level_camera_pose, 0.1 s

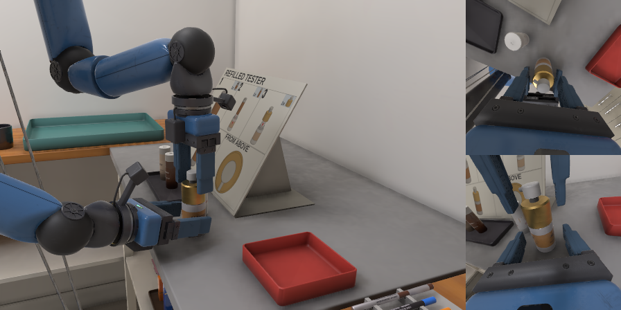R -75 314 657, 71 23 67, 69 1 -73, 75. L -66 247 666, 0 100 0, 62 0 -78, 60. Base. Camera 351, 0 29 96, 100 -2 0
R481579414571523567569501427075 L484562417500600500562500422060 B500500500

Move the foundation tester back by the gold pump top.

R476576409570526567569501428085 L483557417505600501554498416060
